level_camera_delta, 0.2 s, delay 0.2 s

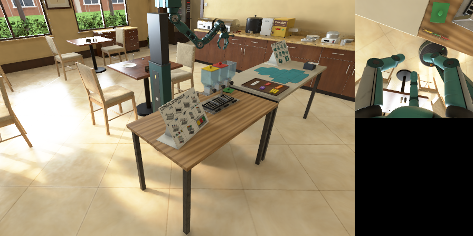R 468 475 2236, 0 100 0, -85 0 -53, 48, tips 0 -32 152, 28 16 152, -28 16 152. Base. Camera 1613, -1 51 86, 100 2 0

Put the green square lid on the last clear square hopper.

R498500500500500500501t500500500i500500500m500500500 B527499462
